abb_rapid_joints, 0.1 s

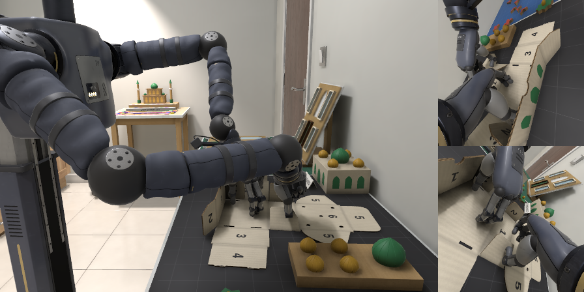R joints 51 23 -54 68 84 -60 -67, 612 -55 30, 20 11 -97, 3 99 12, 20, tips 17 22 106, 17 70 108, 6 43 74, -10 41 66, -22 39 60. L joints 100 12 -140 100 29 -23 92, 500 -7 17, 1 0 -100, -69 73 -1, 71, tips 14 -2 125, 23 -89 125, 6 -88 125, -10 -41 65, -21 -40 58. Torso joints 678. Base. Camera 532 -797 378, -12 96 -24, 99 11 -2
T_ROB_R: MoveAbsJ [51.4,22.6,-54.0,67.7,84.4,-60.1,-67.4], vmax, fine, tool0;
T_ROB_R: g_MoveTo 19.8;
T_ROB_R: Set_thumb [16.5,22.1,106.5];
T_ROB_R: Set_index [16.8,70.4,107.6];
T_ROB_R: Set_middle [5.7,43.4,74.0];
T_ROB_R: Set_ring [-9.6,40.7,65.8];
T_ROB_R: Set_little [-21.7,38.6,59.8];
T_ROB_L: MoveAbsJ [100.1,12.4,-139.5,100.4,28.7,-22.9,92.3], vmax, fine, tool0;
T_ROB_L: g_MoveTo 71.4;
T_ROB_L: Set_thumb [14.3,-1.9,124.5];
T_ROB_L: Set_index [22.9,-89.0,125.4];
T_ROB_L: Set_middle [5.9,-87.6,124.7];
T_ROB_L: Set_ring [-9.6,-40.5,65.0];
T_ROB_L: Set_little [-21.2,-39.7,58.0];
Set_torso [677.8];
Set_base [0.0,0.0,0.0];

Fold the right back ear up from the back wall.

T_ROB_R: MoveAbsJ [52.3,23.0,-54.3,67.1,84.0,-61.0,-67.6], vmax, fine, tool0;
T_ROB_R: g_MoveTo 16.6;
T_ROB_R: Set_thumb [16.4,22.8,106.6];
T_ROB_R: Set_index [16.8,65.4,107.6];
T_ROB_R: Set_middle [5.7,43.4,74.4];
T_ROB_R: Set_ring [-9.7,40.7,65.9];
T_ROB_R: Set_little [-21.5,38.6,59.8];
T_ROB_L: MoveAbsJ [97.7,12.3,-139.7,98.8,27.5,-22.7,92.1], vmax, fine, tool0;
T_ROB_L: g_MoveTo 71.6;
T_ROB_L: Set_thumb [14.6,-3.7,124.9];
T_ROB_L: Set_index [23.2,-89.9,125.6];
T_ROB_L: Set_middle [6.1,-90.0,125.7];
T_ROB_L: Set_ring [-9.6,-40.5,65.2];
T_ROB_L: Set_little [-20.5,-39.8,57.3];
Set_torso [676.5];
